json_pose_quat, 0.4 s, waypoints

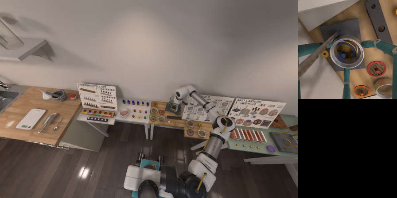R 650 -186 938, 9 -1 -100, -55 83 -6, 71, tips 0 -42 199, 35 22 199, -38 20 200. Base. Camera 74 2 1878, 56 9 -82, 16 -99 -1
{"arm": {"position": [0.650, -0.186, 0.938], "rotation": [0.042, -0.289, 0.956, -0.019], "gripper": 0.071, "thumb": [0.000, -0.042, 0.199], "index": [0.035, 0.022, 0.199], "middle": [-0.038, 0.020, 0.200]}, "base": [0.000, 0.000, 0.000]}

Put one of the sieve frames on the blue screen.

{"arm": {"position": [0.649, -0.181, 0.947], "rotation": [0.038, -0.313, 0.949, -0.021], "gripper": 0.056, "thumb": [0.000, -0.031, 0.197], "index": [0.021, 0.015, 0.197], "middle": [-0.025, 0.007, 0.197]}}
